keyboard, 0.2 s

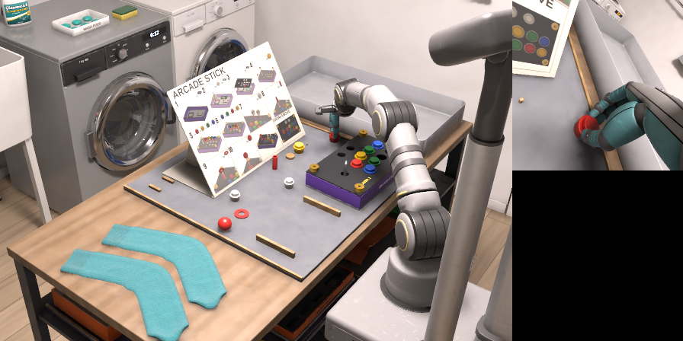R 242 983 1683, 0 100 0, 0 0 100, 18, tips 13 24 104, 18 55 105, 4 55 105. Base. Camera 1023, 0 55 83, 100 -1 0

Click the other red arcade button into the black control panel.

> x15
